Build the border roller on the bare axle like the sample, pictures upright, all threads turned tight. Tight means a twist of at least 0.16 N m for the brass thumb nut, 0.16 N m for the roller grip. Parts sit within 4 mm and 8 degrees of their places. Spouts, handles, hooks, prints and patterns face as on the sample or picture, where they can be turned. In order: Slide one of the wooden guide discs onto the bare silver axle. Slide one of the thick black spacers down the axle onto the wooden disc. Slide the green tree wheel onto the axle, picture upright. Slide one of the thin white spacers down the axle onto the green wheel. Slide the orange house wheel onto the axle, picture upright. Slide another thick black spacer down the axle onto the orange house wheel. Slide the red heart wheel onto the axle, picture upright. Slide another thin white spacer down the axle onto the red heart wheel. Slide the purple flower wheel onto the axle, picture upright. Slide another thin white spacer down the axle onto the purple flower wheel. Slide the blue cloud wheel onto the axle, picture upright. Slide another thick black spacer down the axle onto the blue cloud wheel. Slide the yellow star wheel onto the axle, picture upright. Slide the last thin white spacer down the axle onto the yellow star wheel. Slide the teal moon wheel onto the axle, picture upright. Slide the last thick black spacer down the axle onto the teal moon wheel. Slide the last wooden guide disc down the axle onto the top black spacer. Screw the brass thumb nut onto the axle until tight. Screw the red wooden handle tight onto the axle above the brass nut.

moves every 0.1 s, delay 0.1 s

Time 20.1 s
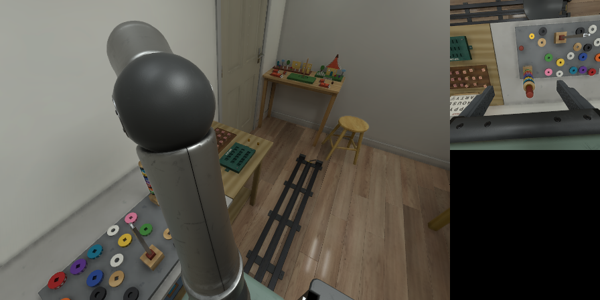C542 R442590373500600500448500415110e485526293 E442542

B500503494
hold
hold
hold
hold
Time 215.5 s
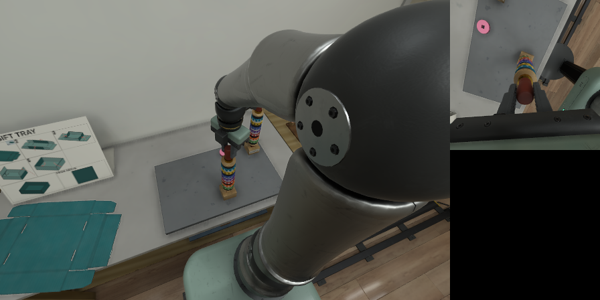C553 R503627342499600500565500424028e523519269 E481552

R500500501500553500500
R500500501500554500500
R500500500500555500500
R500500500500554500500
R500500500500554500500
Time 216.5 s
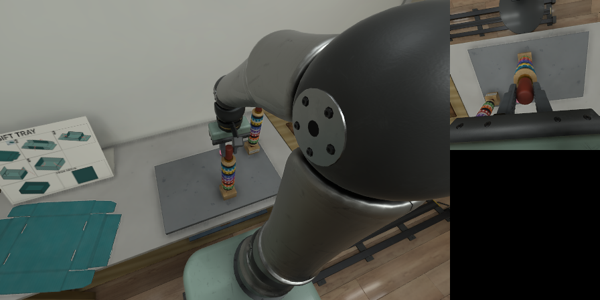C553 R503627342500600500402500481028e523519269 E481552

R500500500501554500500
R500500500500554500500
R500500500500554500500
R500500500500554500500
R500500500500554501500
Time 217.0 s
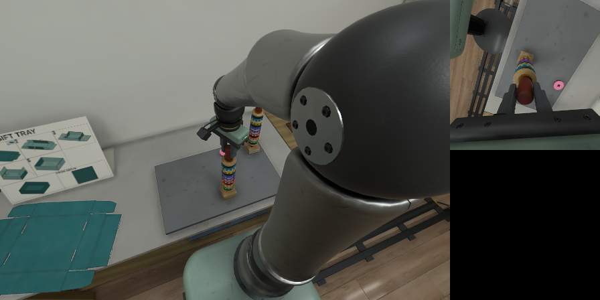C553 R503627342501600500442501581028e523519269 E481552

R500500500501554501500
R500500500501554500500
R500500500500554500500e496500498
R500500501500554500500
R500500500500553500500
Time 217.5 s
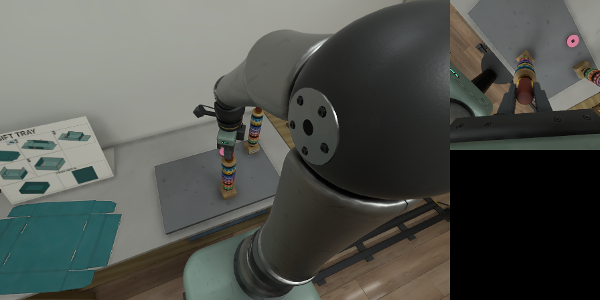C553 R503627342500600499531501595028e522519269 E481552

R500500500501551500500
R500500500500540500500
R500500500500525500511
R500500500500512500500
R500500500500504500500
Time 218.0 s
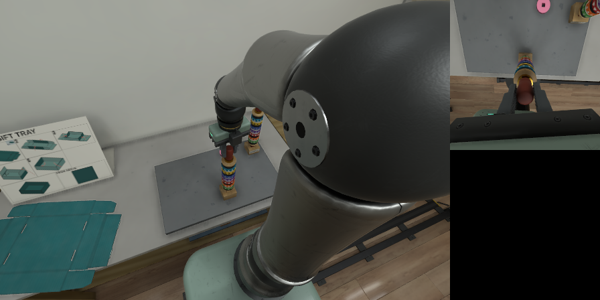C553 R503627342499600500590501543028e521519268 E481552

hold
hold
hold
hold
hold
R500500500500482500500
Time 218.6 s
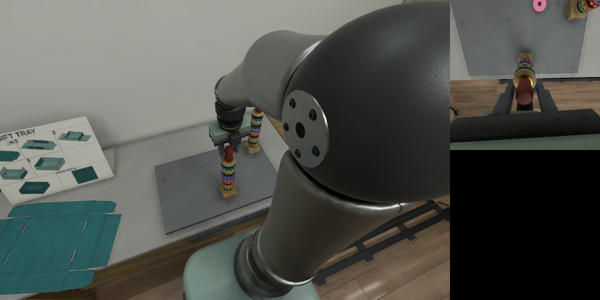C553 R503627342499600500592501540039e521519269 E481552

R500500500500463500500
R500500500500453500500
R500500500500448500500
R500500500500446500500
R500500500500446500500
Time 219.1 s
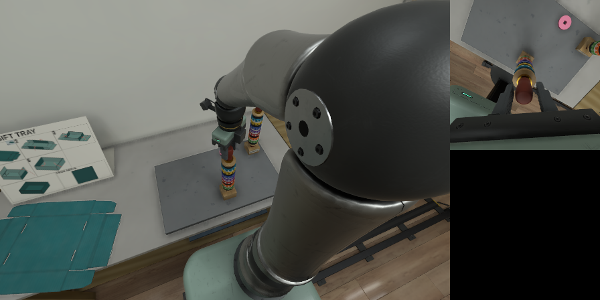C553 R503627342500600499547501588039e522519269 E481552

R500500500500446500500
R500500500500446500500
R500500500500446500500
R500500500500447500500
R500500500500446500500
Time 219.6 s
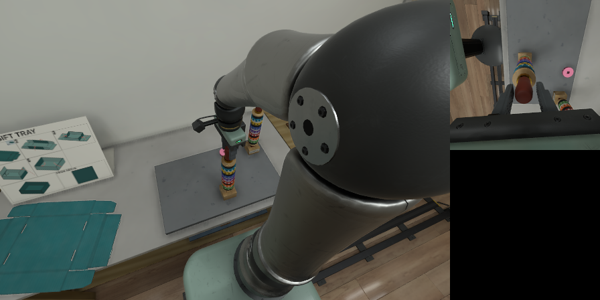C553 R503627342500600500447500585039e522519269 E481552

R500500500500446500500
R500500500500447500500
R500500500500446500500
R500500500500446500500
R500500500500446500500
